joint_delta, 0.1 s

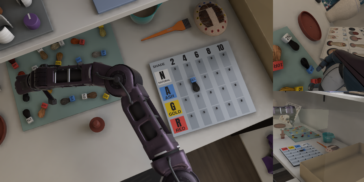R joints 88 9 -111 67 89 -30 -17, 605 85 70, 29 -9 -95, 28 96 0, 18, tips 13 18 104, 13 61 105, 5 37 62, -8 34 55, -18 33 50. Torso joints 602. Base. Camera 177 -104 1130, 20 -12 -97, -52 -85 0

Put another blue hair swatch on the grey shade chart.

R484414466371576530433501t500500500i500500500m500500500r500501500l500500499
